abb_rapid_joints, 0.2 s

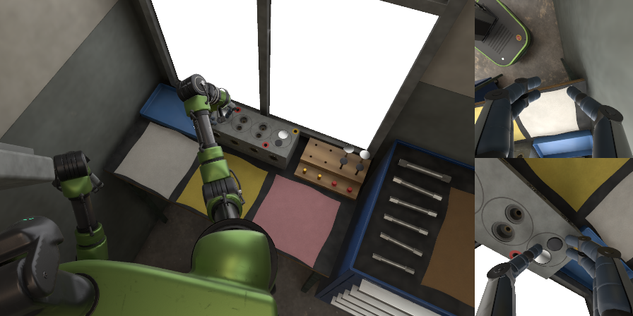R joints -12 37 75 -40 -101 -105, 690 -164 129, 5 3 -100, -28 96 1, 35, tips 0 -26 146, 12 25 147, -12 26 147. L joints 0 4 132 -25 -102 -153, 469 269 164, 0 0 -100, 76 64 0, 40, tips 0 29 146, 12 -28 147, -12 -28 147. Torso joints 598. Base. Camera -28 -263 1247, 44 4 -90, -6 -100 -7
T_ROB_R: MoveAbsJ [-11.6,36.9,74.8,-39.8,-101.1,-105.4], vmax, fine, tool0;
T_ROB_R: g_MoveTo 34.8;
T_ROB_R: Set_thumb [0.0,-26.2,145.5];
T_ROB_R: Set_index [11.5,25.5,146.5];
T_ROB_R: Set_middle [-11.5,26.0,146.6];
T_ROB_L: MoveAbsJ [0.4,4.2,131.6,-24.8,-101.7,-152.8], vmax, fine, tool0;
T_ROB_L: g_MoveTo 40.0;
T_ROB_L: Set_thumb [0.0,29.1,145.6];
T_ROB_L: Set_index [11.5,-28.0,146.6];
T_ROB_L: Set_middle [-11.5,-28.0,146.6];
Set_torso [598.3];
Set_base [0.0,0.0,0.0];

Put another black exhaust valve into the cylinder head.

T_ROB_R: MoveAbsJ [-10.7,36.5,78.0,-40.0,-102.7,-107.8], vmax, fine, tool0;
T_ROB_R: g_MoveTo 35.1;
T_ROB_R: Set_index [11.5,24.8,146.4];
T_ROB_R: Set_middle [-11.5,26.1,146.5];
T_ROB_L: g_MoveTo 39.8;
T_ROB_L: Set_thumb [0.0,28.9,145.9];
T_ROB_L: Set_index [11.5,-27.8,146.9];
T_ROB_L: Set_middle [-11.5,-27.8,146.9];
Set_base [-0.1,-0.2,0.0];
